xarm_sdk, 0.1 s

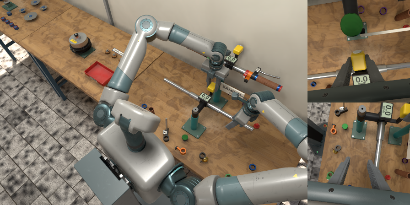R 485 -145 260, -3 30 -95, 99 12 0, 51. L 606 65 235, 2 0 -100, 13 -99 1, 37. Base. Camera -110 -372 1279, 34 47 -82, 72 -68 -9
right.set_servo_cartesian([484.9, -145.1, 259.6, 179.8, -17.8, 97.0])
right.set_gripper_position(336)
left.set_servo_cartesian([606.4, 64.8, 234.9, 179.6, -1.2, 7.5])
left.set_gripper_position(245)
base.move(0.0, 0.0, 0.0)

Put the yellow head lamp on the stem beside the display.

right.set_servo_cartesian([487.3, -145.1, 258.8, 180.0, -17.7, 96.9])
left.set_servo_cartesian([604.9, 65.8, 211.2, 179.8, -0.6, 7.5])
left.set_gripper_position(178)
base.move(0.0, -0.1, 0.0)
